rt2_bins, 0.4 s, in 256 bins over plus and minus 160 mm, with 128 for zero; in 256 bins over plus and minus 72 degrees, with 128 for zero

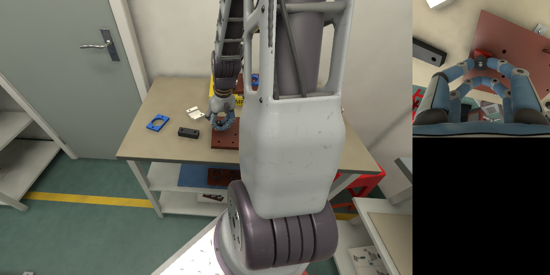R 650 -222 55, 1 -1 -100, -38 -92 0, 20, tips 19 -18 146, 18 17 146, -18 6 142, -18 -5 142. Base. Camera 287 141 543, 53 -42 -74, -63 -78 0

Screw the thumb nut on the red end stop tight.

0 129 129 128 128 128 114 247 128 137 123 128 118 119 128 119 120 128 138 121 128 128 128
